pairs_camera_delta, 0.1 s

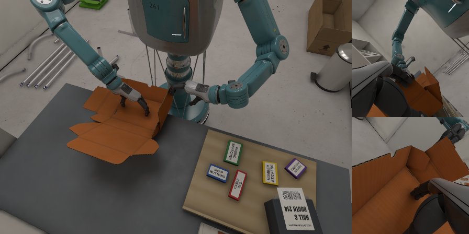R -179 -37 883, -1 65 76, 94 27 -22, 96, tips 15 -12 122, 21 106 124, 4 106 125. L 27 -77 786, -46 31 83, 82 51 26, 70, tips 15 -4 125, 21 -89 125, 5 -89 125. Base. Camera 1499, -3 -53 -85

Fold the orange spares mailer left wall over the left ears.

R: position x=+0 y=+3 z=+13 rotation rx=+1.3 ry=-0.5 rz=+0.4 grip=-8 thumb thumb_x=+4 thumb_y=+4 thumb_z=+1 index index_x=+0 index_y=+0 index_z=+1 middle middle_x=+1 middle_y=-5 middle_z=+2 | L: position x=+41 y=+25 z=+10 rotation rx=+2.8 ry=-6.5 rz=+3.9 grip=+1 thumb thumb_x=+0 thumb_y=+0 thumb_z=+0 index index_x=+0 index_y=+0 index_z=+0 middle middle_x=-1 middle_y=+0 middle_z=+0 | base forward=+0 left=+0 turn_left=+0.0
